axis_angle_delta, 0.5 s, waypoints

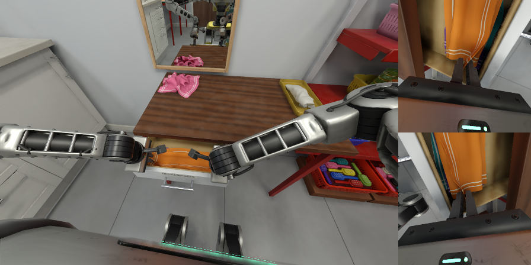R 351 -25 690, 38 1 -93, 93 3 38, 7. L 349 244 690, 38 5 -92, -93 -2 -38, 9. Base. Head 8 50. Camera 116 11 1164, 64 9 -77, 14 -99 0

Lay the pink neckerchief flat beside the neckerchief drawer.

right position: -0.4 0.0 3.9; rotation: 0.12 0.99 0.00 1.0; gripper: 1.4
left position: -0.7 0.0 3.9; rotation: -0.18 0.98 0.01 1.2; gripper: 1.4
base: 0.0 0.0 0.0
head: -0.1 0.0
